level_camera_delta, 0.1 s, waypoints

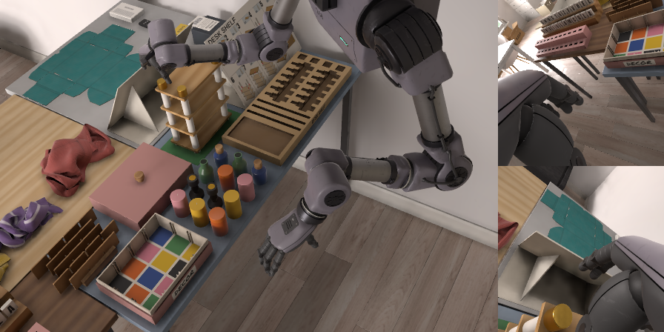R -390 1046 1349, 7 99 8, -68 -1 73, 96, tips 15 -12 123, 26 106 124, 5 106 125, -11 40 66, -27 37 59. L -7 1055 671, 8 100 -4, 97 -7 23, 96, tips 15 12 123, 26 -105 124, 5 -106 125, -16 -106 122, -40 -102 103. Base. Camera 1377, -7 75 66, 100 9 0

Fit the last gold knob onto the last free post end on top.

R490450490498503508500t500500500i500500500m500500500r500500499l500500500 L500500500500499501500t500500500 B500500500
